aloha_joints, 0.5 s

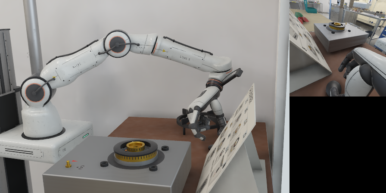R joints -24 56 55 -76 121 129, 717 98 52, 31 -31 -90, -68 -73 1, 34, tips 22 28 162, 22 105 163, 9 62 105, -14 57 94, -30 55 85. Torso joints 439. Base. Camera 950 -1118 514, -36 90 -24, 93 36 -4
[-0.412, 0.984, 0.962, -1.321, 2.104, 2.243, 0.25, 0.022, 0.028, 0.162, 0.022, 0.105, 0.163, 0.009, 0.062, 0.105, -0.014, 0.057, 0.094, -0.030, 0.055, 0.085, 0.439, 0.000, 0.000, 0.000]

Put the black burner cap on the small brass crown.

[-0.421, 1.037, 0.896, -1.319, 2.103, 2.238, 0.25, 0.021, 0.028, 0.162, 0.022, 0.105, 0.163, 0.009, 0.062, 0.106, -0.014, 0.057, 0.094, -0.030, 0.055, 0.085, 0.439, 0.000, 0.000, 0.000]
